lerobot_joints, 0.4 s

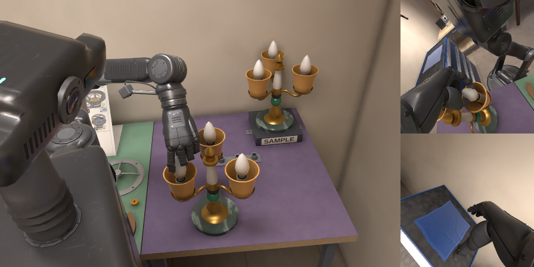R joints 18 109 19 87 108 -89 3, 337 -518 510, 0 0 -100, 100 0 0, 96, tips 15 -12 123, 21 106 124, 4 106 125, -13 107 122, -28 104 102. L joints 89 93 -76 135 130 -78 -58, 211 261 265, 0 1 -100, 18 98 1, 4, tips 2 -34 124, 30 -61 125, 6 -45 69, -10 -42 62, -21 -41 55. Torso joints 377. Base. Camera 91 -308 811, 24 74 -62, 93 -37 -8
{"right_j1.pos": 17.9, "right_j2.pos": 108.6, "right_j3.pos": 19.0, "right_j4.pos": 87.3, "right_j5.pos": 107.7, "right_j6.pos": -89.5, "right_j7.pos": 3.4, "right_grip.pos": 100, "right_thumb_x.pos": 14.9, "right_thumb_y.pos": -12.0, "right_thumb_z.pos": 123.1, "right_index_x.pos": 21.1, "right_index_y.pos": 105.7, "right_index_z.pos": 124.2, "right_middle_x.pos": 3.9, "right_middle_y.pos": 106.3, "right_middle_z.pos": 125.3, "right_ring_x.pos": -12.6, "right_ring_y.pos": 106.7, "right_ring_z.pos": 121.6, "right_little_x.pos": -28.2, "right_little_y.pos": 104.4, "right_little_z.pos": 102.2, "left_j1.pos": 88.5, "left_j2.pos": 92.5, "left_j3.pos": -76.2, "left_j4.pos": 135.2, "left_j5.pos": 129.6, "left_j6.pos": -78.4, "left_j7.pos": -57.9, "left_grip.pos": 4, "left_thumb_x.pos": 1.7, "left_thumb_y.pos": -34.2, "left_thumb_z.pos": 124.3, "left_index_x.pos": 29.6, "left_index_y.pos": -61.0, "left_index_z.pos": 125.3, "left_middle_x.pos": 6.4, "left_middle_y.pos": -45.0, "left_middle_z.pos": 69.1, "left_ring_x.pos": -9.9, "left_ring_y.pos": -41.6, "left_ring_z.pos": 61.7, "left_little_x.pos": -21.3, "left_little_y.pos": -40.5, "left_little_z.pos": 55.3, "t1.pos": 376.5, "forward.pos": 0.0, "left.pos": 0.0, "turn_left.pos": 0.0}

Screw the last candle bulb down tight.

{"right_j1.pos": 18.0, "right_j2.pos": 108.6, "right_j3.pos": 19.0, "right_j4.pos": 87.3, "right_j5.pos": 107.6, "right_j6.pos": -89.5, "right_j7.pos": 3.4, "right_grip.pos": 100, "right_thumb_x.pos": 14.9, "right_thumb_y.pos": -12.0, "right_thumb_z.pos": 123.1, "right_index_x.pos": 21.1, "right_index_y.pos": 105.6, "right_index_z.pos": 124.3, "right_middle_x.pos": 3.9, "right_middle_y.pos": 106.3, "right_middle_z.pos": 125.3, "right_ring_x.pos": -12.6, "right_ring_y.pos": 106.7, "right_ring_z.pos": 121.6, "right_little_x.pos": -28.2, "right_little_y.pos": 104.3, "right_little_z.pos": 102.2, "left_j1.pos": 88.4, "left_j2.pos": 92.5, "left_j3.pos": -76.3, "left_j4.pos": 135.2, "left_j5.pos": 129.5, "left_j6.pos": -78.2, "left_j7.pos": -58.0, "left_grip.pos": 11, "left_thumb_x.pos": -0.9, "left_thumb_y.pos": -28.9, "left_thumb_z.pos": 124.3, "left_index_x.pos": 31.6, "left_index_y.pos": -66.3, "left_index_z.pos": 125.3, "left_middle_x.pos": 6.4, "left_middle_y.pos": -45.1, "left_middle_z.pos": 68.5, "left_ring_x.pos": -9.9, "left_ring_y.pos": -41.6, "left_ring_z.pos": 61.1, "left_little_x.pos": -21.7, "left_little_y.pos": -40.5, "left_little_z.pos": 55.5, "t1.pos": 376.5, "forward.pos": 0.1, "left.pos": 0.0, "turn_left.pos": 0.0}
